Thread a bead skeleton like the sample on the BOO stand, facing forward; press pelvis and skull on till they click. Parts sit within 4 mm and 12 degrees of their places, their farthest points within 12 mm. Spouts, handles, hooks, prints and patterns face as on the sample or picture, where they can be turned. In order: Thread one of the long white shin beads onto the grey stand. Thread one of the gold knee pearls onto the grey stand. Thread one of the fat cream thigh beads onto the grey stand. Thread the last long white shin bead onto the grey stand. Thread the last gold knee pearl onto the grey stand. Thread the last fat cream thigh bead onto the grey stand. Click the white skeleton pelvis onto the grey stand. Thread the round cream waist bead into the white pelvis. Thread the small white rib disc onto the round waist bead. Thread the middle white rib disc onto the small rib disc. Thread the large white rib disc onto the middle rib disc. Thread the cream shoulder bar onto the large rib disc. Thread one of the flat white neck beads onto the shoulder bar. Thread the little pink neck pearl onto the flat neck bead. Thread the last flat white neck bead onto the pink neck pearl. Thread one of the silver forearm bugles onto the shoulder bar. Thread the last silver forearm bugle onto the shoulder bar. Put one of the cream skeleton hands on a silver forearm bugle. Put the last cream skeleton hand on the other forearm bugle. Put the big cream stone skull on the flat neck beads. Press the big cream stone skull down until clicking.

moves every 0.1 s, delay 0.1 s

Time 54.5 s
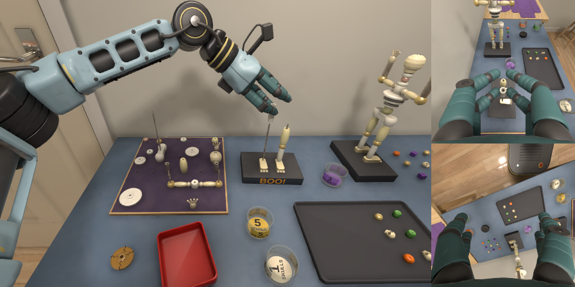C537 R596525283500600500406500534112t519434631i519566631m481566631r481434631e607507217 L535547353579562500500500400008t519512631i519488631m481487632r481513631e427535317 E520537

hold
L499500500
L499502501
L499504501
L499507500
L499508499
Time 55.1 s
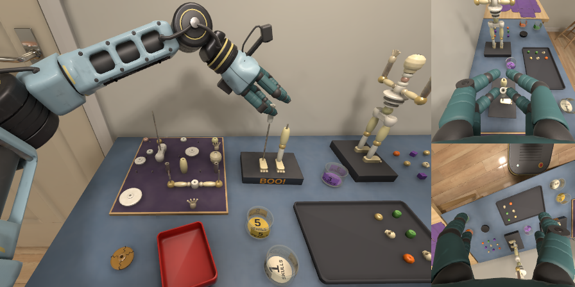C537 R596525283500600500406500534112t519434631i519566631m481566631r481434631e607507217 L535548353579562500500500400008t519512631i519488631m481488632r481513631e427536317 E520537

L499509499
L500512499m500508496r500491496
L500517499e497504500
L500527499
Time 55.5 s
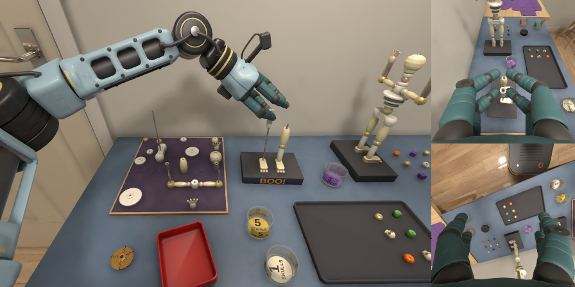C537 R596525283500600500406500534112t519434631i519566631m481566631r481434631e607507217 L535552353579562500500500400008t519512631i519488631m481488631r481512631e426537317 E520537

L499536499
L499543499m500509497
L499546500
L499544500
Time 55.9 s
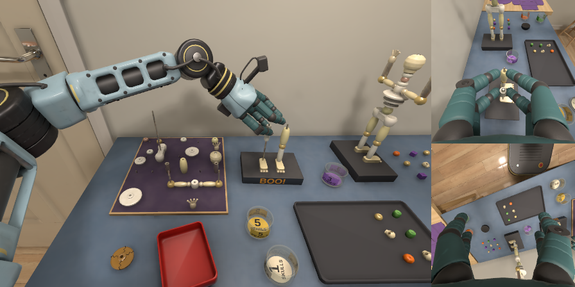C537 R596525283500600500406500534112t519434631i519566631m481566631r481434631e607507217 L535563353579561500500500400008t519512631i519488631m481488631r481512631e425540317 E520537

L499539499
L499530499
L499522499
L500513499
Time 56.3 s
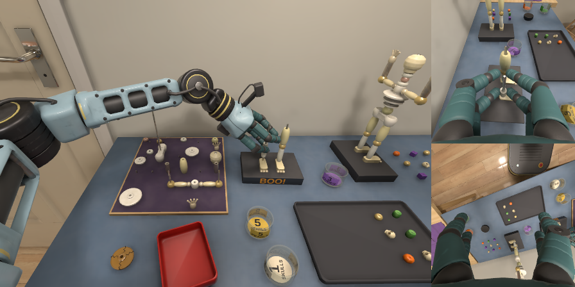C537 R596525283500600500406500534112t519434631i519566631m481566631r481434631e607507217 L535575353579561500500500400008t519512631i519488631m481488631r481513631e423546318 E520537

Lr500490497
hold
hold
Lr500490496
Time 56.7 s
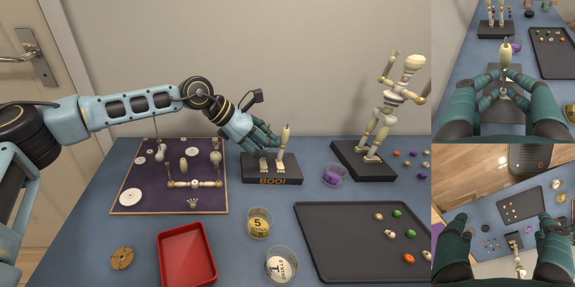C537 R596525283500600500406500534112t519434631i519566631m481566631r481434631e607507217 L535578353579561500500500400008t519512631i519488631m481488631r481513631e423547318 E520537

hold
Lt500507500i500494500m500502498r500497497
Lm500500498r500498497
L499499500501500500500t500505500m500499498r500499497
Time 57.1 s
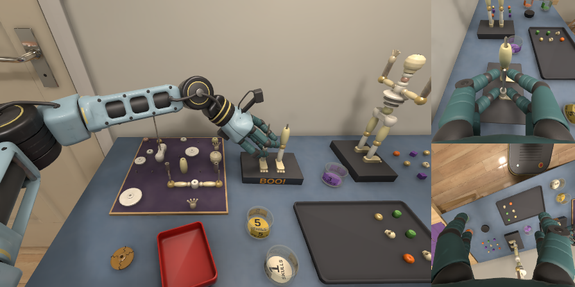C537 R596525283500600500406500534112t519434631i519566631m481566631r481434631e607507217 L535578353579562500500500400010t519513631i519487631m481488631r481513631e423547318 E520537

Li500497500m500499498r500500498
L496495499m500498499r500501498
L492490499m500496501r500501499
L482482499500499500500t500502500i500498500m500494502r500504500e486494493
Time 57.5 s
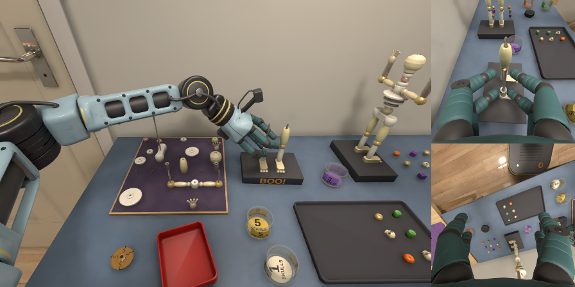C537 R596525283500600500406500534112t519434631i519566631m481566631r481434631e607507217 L534577354579562500500500400020t519518631i519482631m481486629r481514629e423547318 E520537

L469476500500498499500r500505502e477492488
L456471504500497499500r500505502
L447469509500495498500r500503502
L442469515500493498500
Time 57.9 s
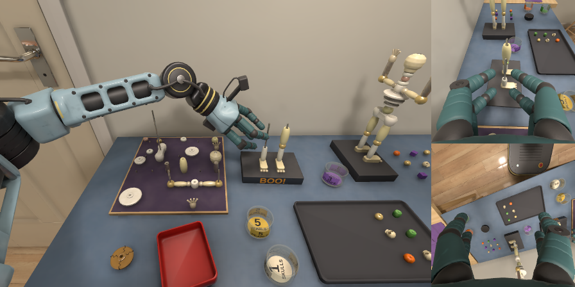C537 R596525283500600500406500534112t519434631i519566631m481566631r481434631e607507217 L526571354579561502502501400024t519520631i519480631m481481631r481518630e417544315 E520537

L440472519500491497500
L438475522500491497500
L437477524500492498500
L437479525500493498500
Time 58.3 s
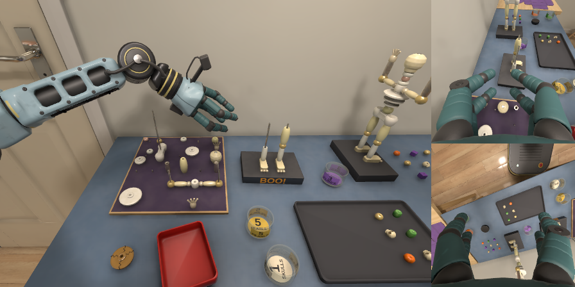C537 R596524283500600500406500534112t519434631i519566631m481566631r481434631e607506217 L506561361581558510512501401024t519520631i519480631m481480631r481520631e406545308 E520537

L437481526500494498500e482500483
L437482527500494498500
L436484528500495499500
L436487528500495499500
